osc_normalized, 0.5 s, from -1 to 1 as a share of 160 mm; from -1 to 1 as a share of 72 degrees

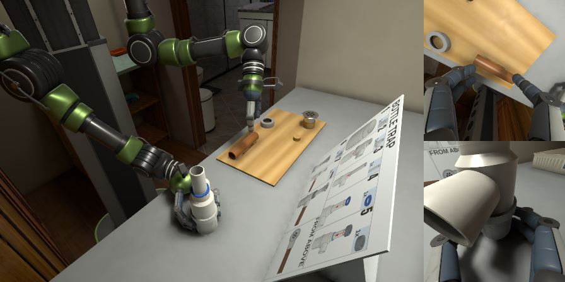R 527 108 25, 95 -9 -30, -10 -99 -1, 49, tips 0 -33 145, 12 33 146, -12 33 146. L 376 397 120, 1 0 -100, 67 -74 1, 63, tips 0 41 146, 12 -40 147, -12 -40 147. Base. Camera 890 -50 544, -70 40 -59, 55 83 -10

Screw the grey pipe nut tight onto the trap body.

[0.000, 0.000, 0.000, 0.000, 0.000, 0.000, 0.45, 0.000, 0.000, 0.000, 0.000, 0.000, 0.000, 0.000, 0.000, 0.000, -0.307, 0.578, -0.259, -0.001, 0.000, 0.022, 0.00, 0.000, 0.000, 0.000, 0.000, 0.000, 0.000, 0.000, 0.000, 0.000, 0.000, 0.000, 0.000]
